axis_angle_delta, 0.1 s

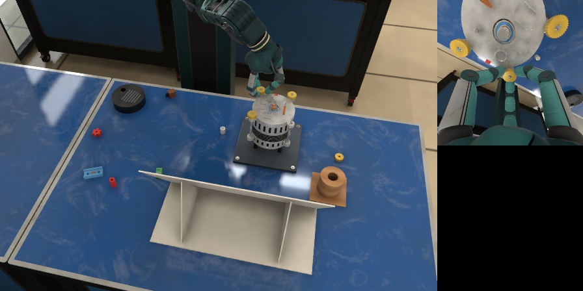R 356 294 176, -1 -1 -100, 8 -100 1, 21, tips 0 -20 151, 16 9 151, -16 9 151. Base. Camera 1214 387 981, -61 -16 -78, -24 97 -1

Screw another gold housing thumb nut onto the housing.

position: 0.0 0.0 0.0; rotation: 0.01 -0.01 -1.00 27.5; gripper: 0.6; thumb: 0.0 0.4 -0.2; index: -0.8 -0.5 -0.4; middle: 0.8 -0.4 -0.4
base: 0.0 0.0 0.0
